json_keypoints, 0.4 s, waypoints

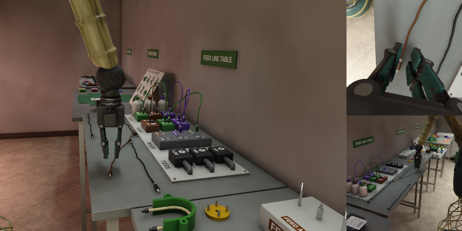R 523 -461 64, 1 2 -100, 91 -41 0, 20. Camera 215 -1279 378, 54 82 -22, 84 -54 4
{"arm": {"points": [521.9, -463.2, 184.3, 504.5, -453.1, 64.3, 541.2, -469.4, 64.3]}}

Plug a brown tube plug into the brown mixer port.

{"arm": {"points": [518.9, -463.2, 166.6, 500.9, -454.2, 46.6, 537.7, -470.4, 46.6]}}
